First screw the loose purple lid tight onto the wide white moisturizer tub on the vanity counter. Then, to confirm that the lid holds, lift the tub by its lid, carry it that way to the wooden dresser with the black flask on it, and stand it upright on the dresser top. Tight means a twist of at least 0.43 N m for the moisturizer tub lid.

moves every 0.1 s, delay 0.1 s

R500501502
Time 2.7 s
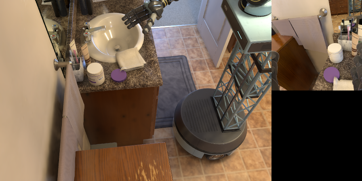C553 R500712515428533439449534579152t500408676i530590678m500590678r470590678e577584596

R498502501500498499500t500503500i500497500m500497500r500497500
R496504501501496498500t500507500i500493500m500493500r500493500
R493508500504491497500t500510500i500490500m500490500r500490500
R490513498506485495500t500511500i500490500m500490500r500490500
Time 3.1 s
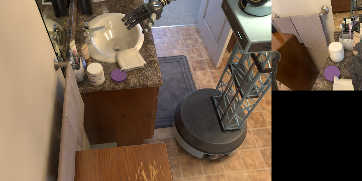C553 R500713515431535437446534577149t500413677i530585679m500585679r470585679e577583596

R487516497508482494500t500509499i500490499m500490499r500490499
R486517497510480494500t500508499i500489499m500489499r500489499
R486517496511479494500t500506500i500489500m500489500r500489500
R485518495512479495500t500506500i500490500m500490500r500490500
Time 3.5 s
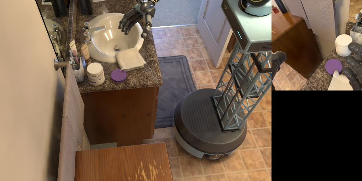C553 R496720513454548426429530563124t500424676i530571678m500571678r470571678e571583590

R484520494513478496500t500507500i500489500m500489500r500489500
R484520494514477497500t500508500i500489500m500489500r500489500
R484520493514477498500t500509499i500488500m500488500r500488500
R485521493514477499500t500509499i500488500m500488500r500488500
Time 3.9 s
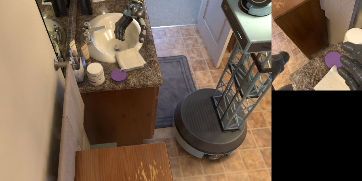C553 R490730510485566426411523538101t500432676i530557678m500557678r470557678e555584570

R485522493515476501500t500509500i500488500m500488500r500488500
R485522493515475502500t500510500i500488500m500488500r500488500
R485523492514475503500t500510500i500488500m500488500r500489500
R486523492514476505500t500511500i500490500m500490500r500490500e478506441
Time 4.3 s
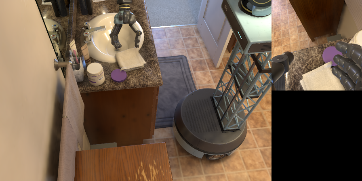C553 R485738507506578438402517512080t500441676i530544678m500544678r470544678e545588557

R488523492514476506500t500510500i500495500m500495500r500495500
R489524492513475507500t500511500i500497500m500497500r500496500
R490524493512475509500t500511500
R492525495511475510500t500501500
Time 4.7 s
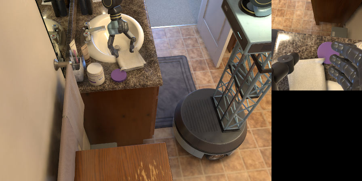C553 R480748504517589459403509478061t500453676i530537678m500537678r470537678e537593540

R494526496510476511500t500509499i500494499m500494499r500494499
R495526496509476512500t500502500i500499500m500499500r500499500
R496527497508475512500t500505500r500501500
R498527498507475513500t500504499i500499500m500499500r500499500
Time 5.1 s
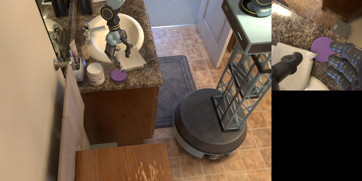C553 R477759502514596478417499444052t500459676i530534678m500534678r470534678e533597529

R499527498506476514500t500513498i500495499m500495499r500495499
R500525499504478513500t500502500i500501500m500501500r500501500
R501523500503480511500
R501520501501484510500
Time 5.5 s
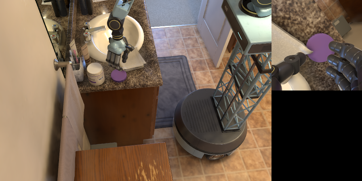C553 R476770501500599488445490417046t500464675i530534678m500534678r470534678e531601526

R502516501500488508500
R501512502500493504500
R500510502
R500507501
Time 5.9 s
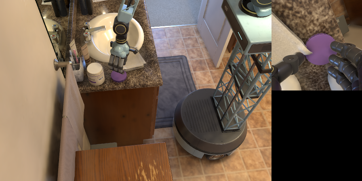C553 R476775501494599488456487411050t500462676i530535678m500535678r470536678e529604528

hold
hold
hold
hold
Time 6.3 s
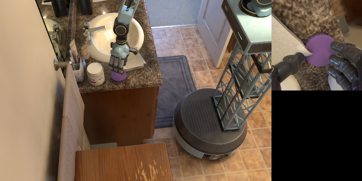C553 R477776501494599488456487411050t500462676i530536678m500536678r470536678e529604528

R499502502
R499502503
R499503503
R499503503
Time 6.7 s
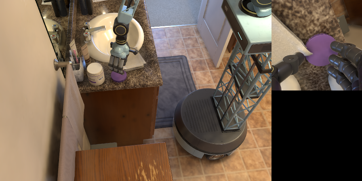C553 R476776501494599488456487411050t500462676i530536678m500536678r470536678e529604528

hold
hold
hold
R499505501
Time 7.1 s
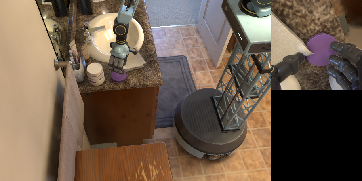C553 R476776502494599488456487411050t500462676i530536678m500536678r470536678e529605529

R499508501
R499510502
R499511502
R500514502
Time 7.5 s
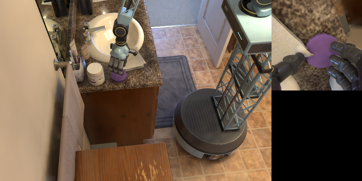C553 R476779502494599488456487411050t500462676i530536678m500536678r470536678e528607529

R500516502
R499516502500500501500
R500515501
R500513500
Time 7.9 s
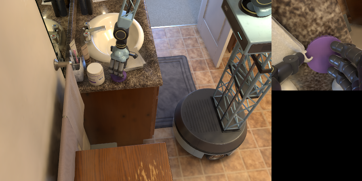C553 R476785502494599489456487411048t500464675i530536678m500536678r470536678e526612529

R500513500t500498501
R500513500499500500500t500497501
Rt500497502
Rt500496502
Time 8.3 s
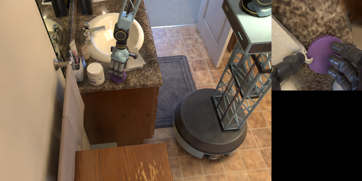C553 R476785502494599489456488411048t500464674i530536677m500536678r470536678e526612528

Ri500501501
R500513500t500493503i500503502m500503501r500503501
R500516500500500500500t500488503i500507502m500508501r500507501
R501518501t500482502i500512501m500513500r500512500
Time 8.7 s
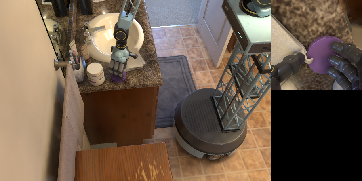C553 R476785502494599489456488411049t500464675i530536678m500536678r470536678e526612528

R501520502500500500500t500476502i500518501m500518501r500517500
R501520503t500473502i500520501m500517500r500517500
R502520503501500500500t500471501i500522501m500513500r500513499
R503521504t500469501i500519501r500502500
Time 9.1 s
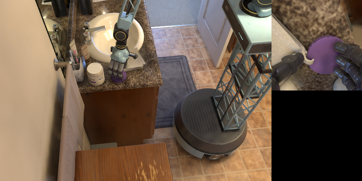C553 R476785503495599490456489411070t500460674i530545677m500554678r470554678e526613527

R503521505500501500500t500468501i500517501m500501500r500496500
R504521506500501500500t500468501i500516502m500495500r500494501
R504522506t500468500m500493500r500495500
R505522507500501499500t500468500m500492500r500495500
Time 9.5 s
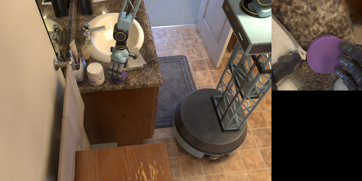C553 R476785503495599491456490411079t500454674i530556677m500556678r470553678e526613526

R505523507t500470500i500505501m500492500r500494500
Ri500502501m500492500r500494500
Rt500475500i500500501m500491501r500494501
Rt500477500i500498501
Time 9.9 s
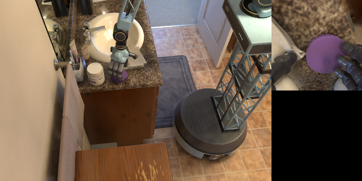C553 R476785503496600492456491411088t500441675i530559678m500553678r470551678e526613525

Rt500484500i500495501m500491501r500494501
Rt500492501i500493501m500490501
R504524506t500497501i500492500r500493500
R504522506500500499500t500488500i500502501m500501501r500505501
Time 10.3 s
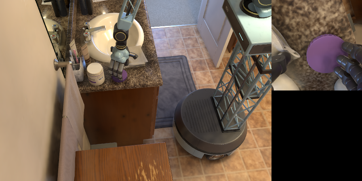C553 R476785503495600492456491411095t500434675i530558678m500552678r470551678e526612525

R503517504504500497500t500485499i500506500m500506501r500511501
R502510501508501495500t500481498i500511500m500512501r500517500
R500503498511501494500t500483498i500513500m500515501r500520500
R499497495512500493500i500512499m500515500r500520499
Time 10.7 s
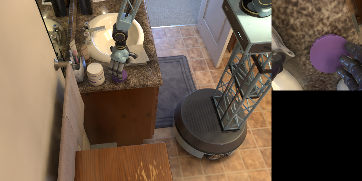C553 R477784505499600498455498411116t500420675i530565679m500560678r470558678e526611519

R499492494510500495500t500500501m500514500r500515499
R500488495t500511502i500499500m500511499r500501500
R501484500501500500500t500514502i500496500m500501499r500495500
R500485504498497500500t500511501i500495500m500496499
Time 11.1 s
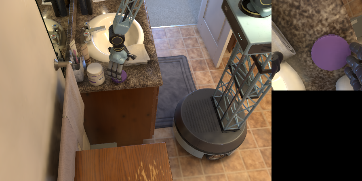C553 R477779502503600508456508411131t500420675i530574678m500575679r470575678e528609504

R499493506498487500500m500495500
R498501503499478500500
R498503498499473500500
R498502495499472499500
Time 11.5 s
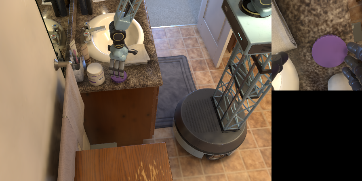C553 R476776503501600506483506402119t500428676i530570678m500570678r470570678e529605510

R498502494499472499500
R498503494499472499500
R498503495499472500500
R498503497498472500500
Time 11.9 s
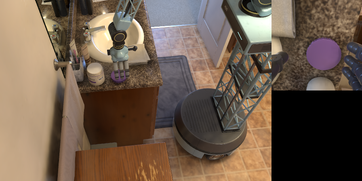C553 R476776500500600505520505402118t500428676i530570678m500570678r470570678e528605514

R498503499498472499500
R498503500499472499500e499502490
R498504499499472499500
R498505497499473499500
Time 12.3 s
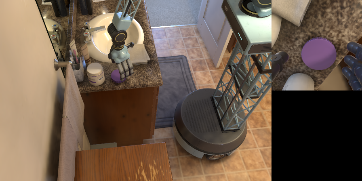C553 R475777499499600503560503420118t500428676i530570678m500570678r470570678e528607522

R499505497499476499500
R499505498499479499500
R499503500499485499500
R499503501500492500500
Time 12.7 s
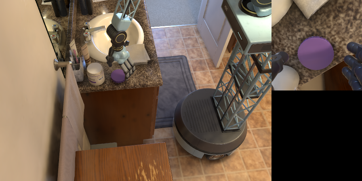C553 R475778498501600501585500447118t500428676i530570678m500570678r470570678e527610529

R499502502500497500500
R500502501
hold
hold
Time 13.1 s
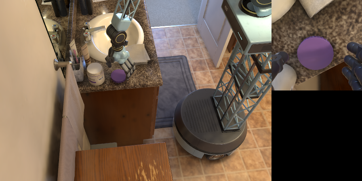C553 R475778498500600502586500449118t500428676i530570678m500570678r470570678e527610529

hold
hold
hold
R500501500
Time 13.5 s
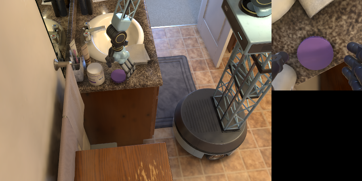C553 R475778498500600502586500449118t500428676i530570678m500570678r470570678e527610529

hold
hold
Rt500498500i500499500
R499503501t500501500i500496500m500497500r500496500
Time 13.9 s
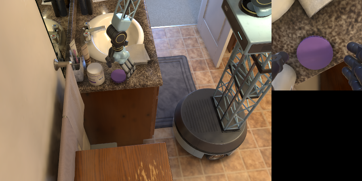C553 R475778497500600502586500449119t500428676i530570678m500570678r470570678e527610529

R498505500t500503500m500496500r500495500
R497506500t500505500r500496500
R497506500t500503500i500498500m500499500
R497506499t500510501i500494501m500495501r500495501
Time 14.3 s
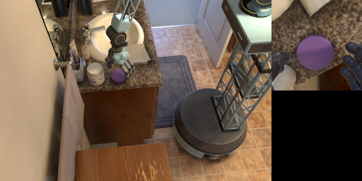C553 R474780497500600502586500449113t500430676i530566678m500566678r470566678e526612528

R498507499t500501500i500499500m500499500r500499500
R499507500t500503500i500498500m500498500r500498500
R500507501t500498500i500502500m500501500r500502500
R500507502i500502500m500501500
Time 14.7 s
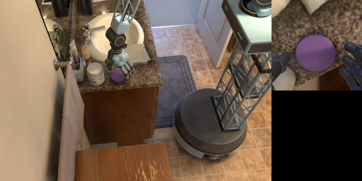C553 R474782496500600502586500449107t500434676i530563678m500564678r470564678e525613528

R499507502t500499500
R499507501
R499507501
R500507501
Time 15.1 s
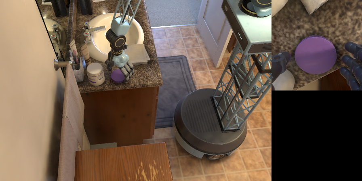C553 R474785497501600502586500449109t500433676i530565678m500565679r470565678e525615527

R500507501
R500507501
R499507501
R500507501
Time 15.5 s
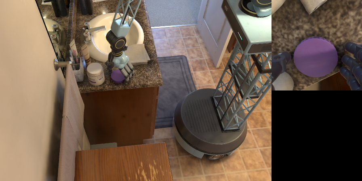C553 R474787497500600502586500449109t500433676i530565678m500565679r470565678e524617527

R500505501
R500501501
hold
hold
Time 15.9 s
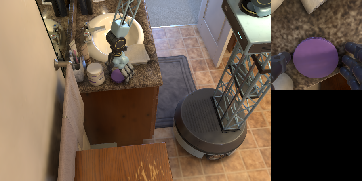C553 R473788497500600501586500449109t500433676i530565678m500565679r470566678e524618527

R500501501
hold
hold
Rt500502500i500498500m500499500r500499500
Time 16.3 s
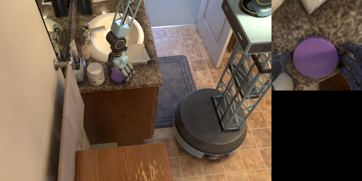C553 R474788497500600502586500449109t500433676i530565678m500565679r470566678e524618527

Rt500505500i500495500m500496500r500496500
hold
Ri500495500m500496500r500496500
Ri500495500m500496500r500496500
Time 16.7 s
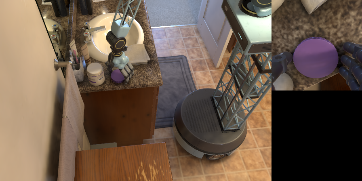C553 R474788497500600502586500449102t500436676i530561678m500562678r470562678e524618527

Ri500495500m500496500r500496500
Rt500502500i500495500m500496500r500496500
Rt500503500i500495500m500496500r500495500
Rt500504500i500495500m500496500r500495500
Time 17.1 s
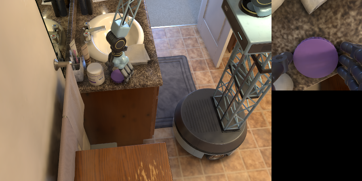C553 R474788497500600502586500449097t500438676i530556678m500558678r470558678e524618527

Ri500495500m500496500r500495500
Rt500504500i500495500m500496500r500495500
Rt500499500i500495500m500501500r500495500
Ri500495500r500495500
